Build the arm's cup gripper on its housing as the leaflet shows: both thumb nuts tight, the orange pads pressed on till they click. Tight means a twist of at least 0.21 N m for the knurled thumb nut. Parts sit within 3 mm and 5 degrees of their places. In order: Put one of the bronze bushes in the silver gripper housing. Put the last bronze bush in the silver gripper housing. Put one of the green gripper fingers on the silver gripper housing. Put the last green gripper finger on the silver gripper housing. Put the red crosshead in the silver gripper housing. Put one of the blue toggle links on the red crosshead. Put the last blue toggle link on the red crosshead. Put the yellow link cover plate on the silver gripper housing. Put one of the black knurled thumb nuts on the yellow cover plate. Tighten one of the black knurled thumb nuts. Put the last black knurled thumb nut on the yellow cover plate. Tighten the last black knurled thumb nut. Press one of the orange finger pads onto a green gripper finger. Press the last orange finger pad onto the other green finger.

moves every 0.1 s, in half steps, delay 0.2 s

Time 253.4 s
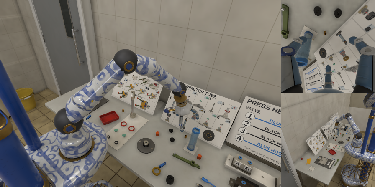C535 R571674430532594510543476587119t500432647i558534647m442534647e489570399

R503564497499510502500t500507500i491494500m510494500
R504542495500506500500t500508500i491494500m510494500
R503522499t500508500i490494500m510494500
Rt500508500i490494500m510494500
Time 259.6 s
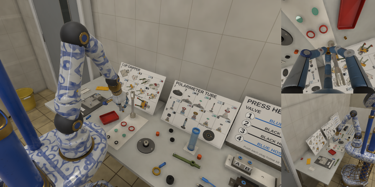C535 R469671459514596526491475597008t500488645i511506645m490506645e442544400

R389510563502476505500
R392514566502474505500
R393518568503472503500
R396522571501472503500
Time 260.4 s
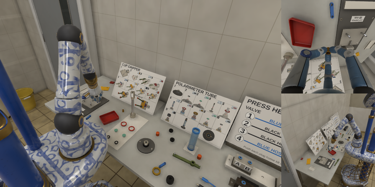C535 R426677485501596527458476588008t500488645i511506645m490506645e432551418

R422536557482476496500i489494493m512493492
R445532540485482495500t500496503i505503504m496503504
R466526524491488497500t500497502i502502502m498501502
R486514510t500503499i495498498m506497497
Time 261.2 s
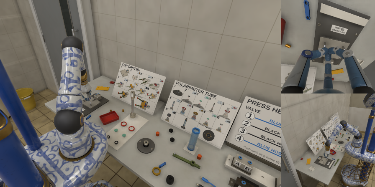C535 R405688500501599510439492579002t500491645i508504644m493504645e423568439

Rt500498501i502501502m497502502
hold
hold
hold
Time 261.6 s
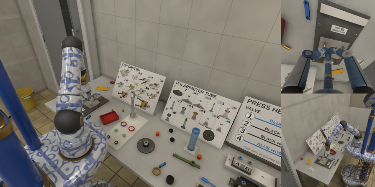C535 R405688500501599510439493579002t500491646i508504646m493504646e423568439

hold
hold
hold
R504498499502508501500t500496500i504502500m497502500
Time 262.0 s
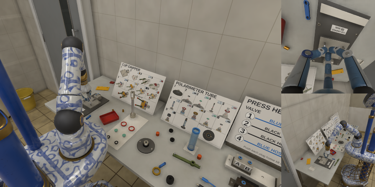C535 R405688500501599510439493579005t500489646i509505646m491505647e423568439

R509496499503518503500t500490500i509505500m492505500
R516492497504534506500t500489500i510506500m490506500
R525490496506550508500
R532490494509564512500
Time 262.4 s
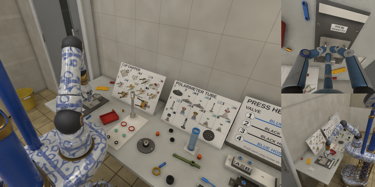C535 R406687500501599512446490584016t500483646i514507646m487508647e423567438

R537490492511572512500m498501500
R541490493510574514500
R541492493510574514500
R541494493509574516500
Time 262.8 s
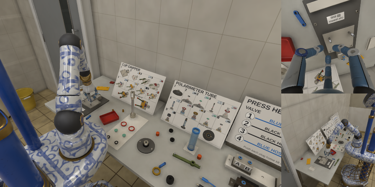C535 R413685499499598518493482598029t500478646i519511646m481511647e423563435

R539492492509574518500
R541494493509574518500
R541494493509574518500
R539496492507574517500
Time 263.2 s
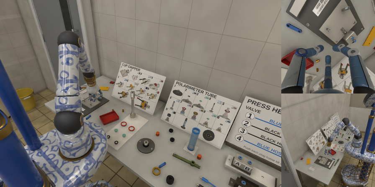C535 R423683497499596526554479581029t500478646i520511646m480511647e424560430

R539498492502574518500
R538500494498574518500
R541502493494574517500
R541504493490574516500
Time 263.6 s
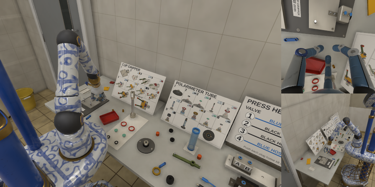C535 R430683496500596529588486545029t500478646i520511646m480511647e424559429

R538506494488574515500
R538508494488574515500
R538510494489574513500
R536512496488574511500
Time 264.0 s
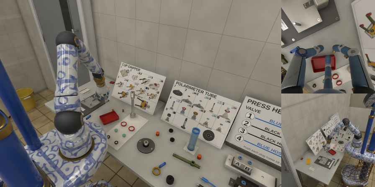C535 R439684495502598521600500492029t500478646i520511646m480511647e422561431

R534516495488574511500
R533520497488574509500
R531522496487574506500
R525524496487568506500
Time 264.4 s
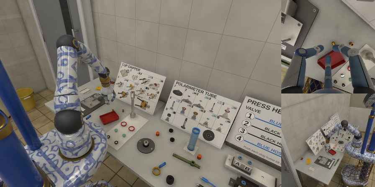C535 R446687493502599510580505440029t500478646i520511646m480511647e419566436

R518526498490558505500
R513526498493542502500
R507520498496526501500
R502512501500512500500
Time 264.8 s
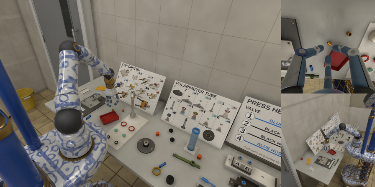C535 R451694492500600500541500409029t500478646i520511646m480511647e417575444

R502506501500504500500
hold
hold
hold
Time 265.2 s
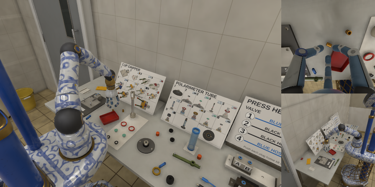C535 R452695493500600500535500406029t500478646i520511646m480511647e417577445

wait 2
R499504497
R499508497500498500500
R501516496
R501524496500498500500
R501530496
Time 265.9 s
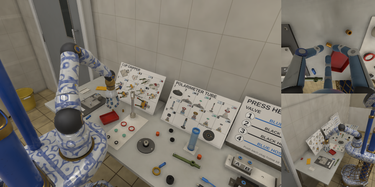C535 R452696492500600500536500407029t500478646i520511646m480511647e417577446

R501532498503498499500
R500530500
R498524499500500500500
R500516500
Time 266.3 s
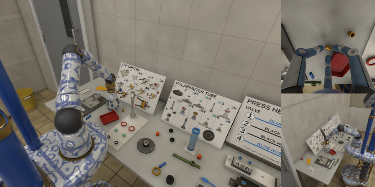C535 R452702492500600500537500407029t500478646i520511646m480511647e418580448

R501510498
hold
R500500500
hold
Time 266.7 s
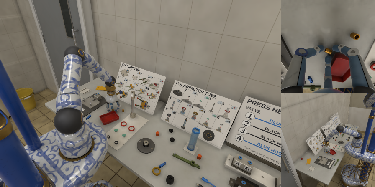C535 R452706492500600500537500407029t500478646i520511646m480511647e419583449

hold
Rt500502500i498499500m502498500
Rt500508500i493496500m507496500
Rt500511500i490494500m510494500
Rt500503499i496498498m505497498
Rt500507497i490495495m510494495
Rt500509495i487493492m514493492
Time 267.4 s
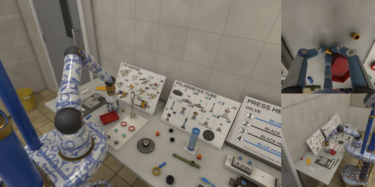C535 R452706492500600500537500407017t500484647i515508647m485508647e419583449

Rm513493493
hold
hold
Ri488495494m512495494
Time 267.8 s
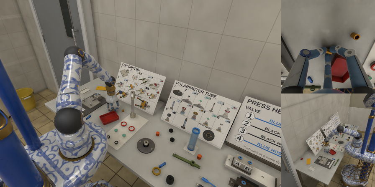C535 R452706492500600500537500407010t500488645i512506645m488505645e419583449

hold
hold
R500496500
R500488500
R500476500500496500500t500506497m513496493
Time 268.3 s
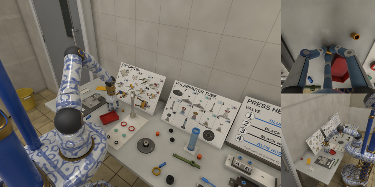C535 R452706492500600500537500407009t500488645i512506645m488505645e419583449

R500468500500488500500
R500466500501474498500
R500470500501458496500
R501476503501442496500
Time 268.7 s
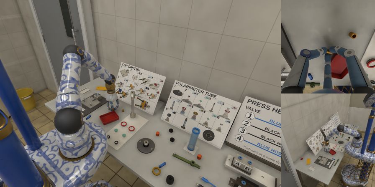C535 R452702492500600500541500409009t500489645i512505645m489505645e418580447

R501484503499430496500i487496494m513496494
R502486505499424496500
R502486505498422493500
R504488506498422493500
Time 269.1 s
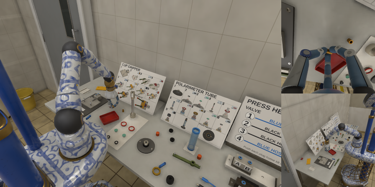C535 R452696492503600502578499438009t500489645i512506645m489505645e421574444

R502490507498422493500
R503488510498422493500
R504488508496422492500
R504490508496424492500
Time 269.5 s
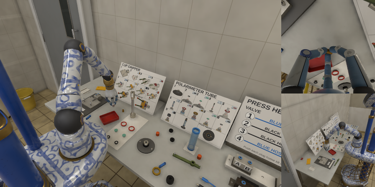C535 R453694494507600504599494485009t500489644i512506645m489505646e424572442

R503492510496424492500t500505498i486496493m514497493
R505492510494422492500
R504492512494422492500
R504492512493424489500
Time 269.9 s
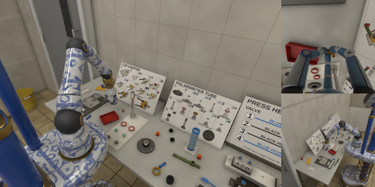C535 R454692496510599506590488541009t500489644i512506645m489506646e428570441

R504492512493424489500
R502494511493424489500
R504496512491424488500
R504496512491424488500
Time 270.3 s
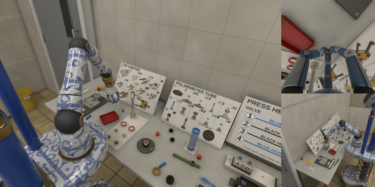C535 R455690498514599508552486585009t500489645i512506645m489506646e431569440

R504496512489424488500
R504496512489424488500
R502498511489424488500t500504498i485497493
R502498513488424487500
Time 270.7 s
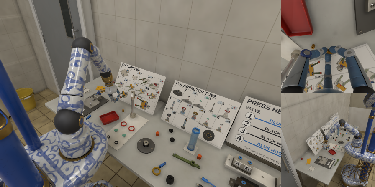C535 R456689501518598511489491599009t500489645i512506645m489506646e435569440

R504498514488424485500
R504500514488424485500i485496492m514496492
R502500511486424485500
R502502511486424485500t500503498
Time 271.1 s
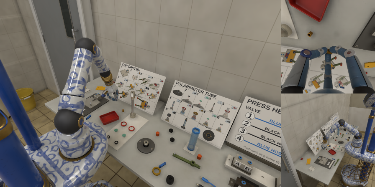C535 R456689504521597513442501582009t500489645i512507646m489506646e438570440

R502502513484426484500
R502504513484426484500
R502504513484426484500
R500504511483426483500m515497492
